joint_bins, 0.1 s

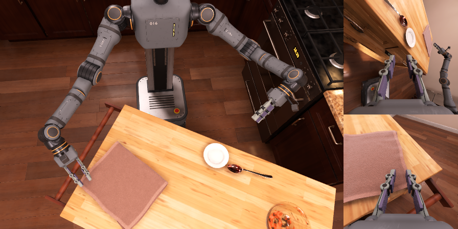R joints 68 27 31 56 -69 -59, 782 -384 963, 69 43 -58, 53 -85 0, 26. L joints 38 52 75 95 -90 15, 599 388 1016, 47 -67 -57, 2 -64 77, 30. Torso joints 618. Camera 1002 -78 1948, -44 8 -90, 11 99 3

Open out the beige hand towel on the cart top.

128 128 123 129 131 124 39 128 128 128 128 128 128 72 128
